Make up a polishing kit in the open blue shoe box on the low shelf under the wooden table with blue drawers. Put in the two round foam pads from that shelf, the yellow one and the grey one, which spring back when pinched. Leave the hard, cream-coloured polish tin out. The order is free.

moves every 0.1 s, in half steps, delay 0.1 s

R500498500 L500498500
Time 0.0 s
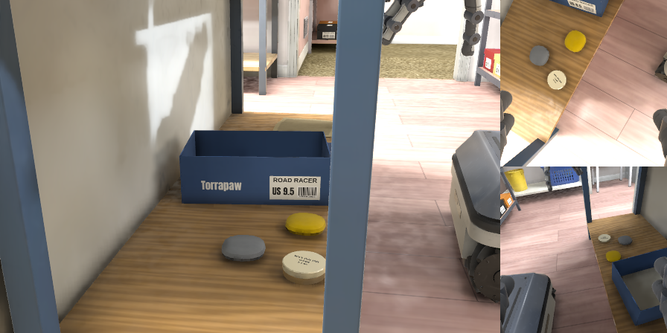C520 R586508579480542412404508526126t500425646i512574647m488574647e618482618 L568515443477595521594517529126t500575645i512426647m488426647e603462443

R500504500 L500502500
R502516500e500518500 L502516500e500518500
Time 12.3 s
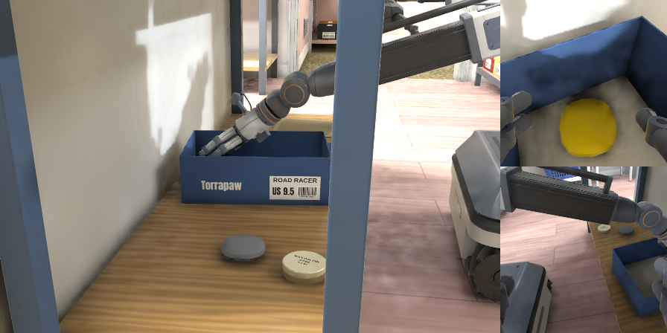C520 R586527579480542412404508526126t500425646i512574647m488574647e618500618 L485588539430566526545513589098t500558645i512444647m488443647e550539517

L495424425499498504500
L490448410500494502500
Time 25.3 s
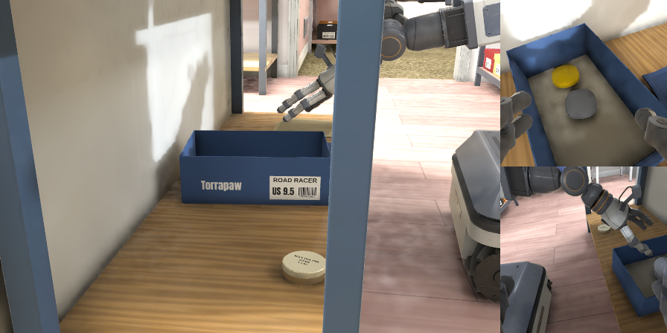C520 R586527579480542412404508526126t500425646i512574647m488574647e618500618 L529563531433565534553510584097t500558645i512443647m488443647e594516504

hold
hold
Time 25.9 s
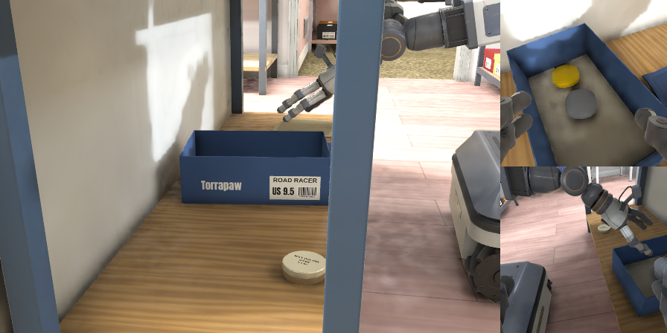C520 R586527579480542412404508526126t500425646i512574647m488574647e618500618 L529563531433565534553510584097t500558645i512443647m488443647e594516504

hold
hold
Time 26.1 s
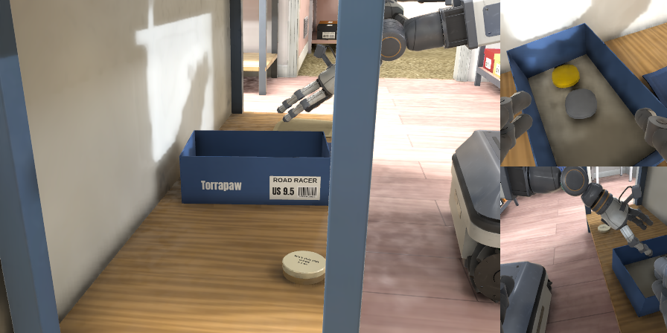C520 R586527579480542412404508526126t500425646i512574647m488574647e618500618 L529563531433565534553510584097t500558645i512443647m488443647e594516504

done
